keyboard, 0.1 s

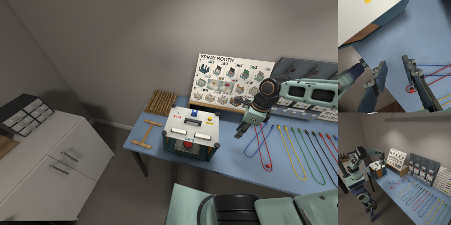R 355 531 337, -1 100 0, 55 0 84, 37. Base. Head 15 49. Camera 733, 0 75 66, 100 0 0

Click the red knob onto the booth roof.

> d18 f9 s13 q2
